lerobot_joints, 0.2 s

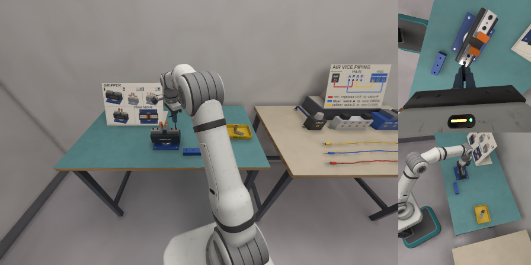R joints -7 34 77 0 68 80, 673 70 185, 0 0 -100, 96 29 0, 4. Torso joints 490. Base. Head -17 41. Camera 5 126 669, 72 -21 -66, -29 -96 0
{"j1.pos": -6.6, "j2.pos": 34.5, "j3.pos": 76.9, "j4.pos": -0.1, "j5.pos": 68.5, "j6.pos": 79.8, "grip.pos": 4, "t1.pos": 489.8, "forward.pos": 0.0, "left.pos": 0.0, "turn_left.pos": 0.0, "pan.pos": -16.6, "tilt.pos": 41.4}

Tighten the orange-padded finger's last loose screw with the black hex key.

{"j1.pos": -6.5, "j2.pos": 34.4, "j3.pos": 77.0, "j4.pos": 0.0, "j5.pos": 68.4, "j6.pos": 53.3, "grip.pos": 0, "t1.pos": 489.8, "forward.pos": 0.1, "left.pos": 0.0, "turn_left.pos": 0.0, "pan.pos": -16.6, "tilt.pos": 41.3}
